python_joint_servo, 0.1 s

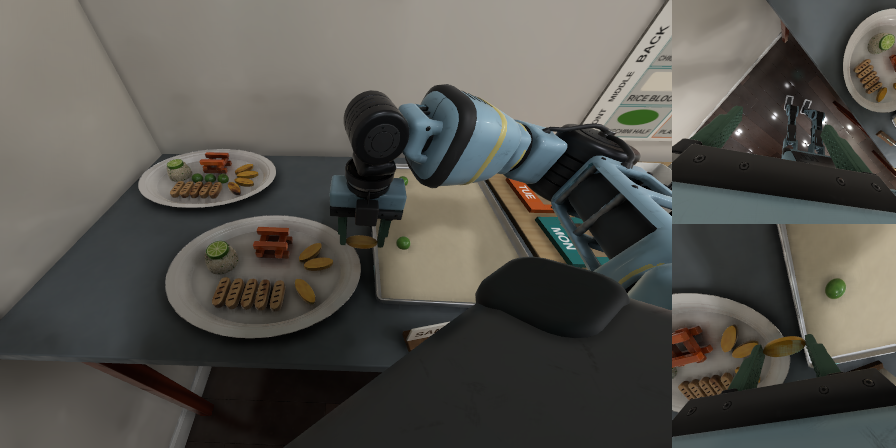R joints 106 55 -70 123 90 -102 103, 424 -247 73, 0 0 -100, -59 -80 0, 57. L joints 150 53 -80 112 125 -115 68, 374 256 311, -1 0 -100, 0 -100 0, 110. Torso joints 398. Base. Head -32 45. Camera 186 -43 424, 60 -37 -71, -53 -85 0
right.servo_j([1.849, 0.967, -1.227, 2.146, 1.569, -1.780, 1.795])
right.gripper.move(0.057)
left.servo_j([2.624, 0.924, -1.393, 1.946, 2.181, -1.999, 1.195])
left.gripper.move(0.110)
torso.move(0.398)
base.move(0.000, 0.000, 0.000)
head.move(-0.557, 0.792)

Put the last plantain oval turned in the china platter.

right.servo_j([1.861, 0.817, -1.260, 2.112, 1.546, -1.784, 2.022])
right.gripper.move(0.055)
left.servo_j([2.622, 0.925, -1.394, 1.948, 2.179, -1.997, 1.194])
head.move(-0.555, 0.793)
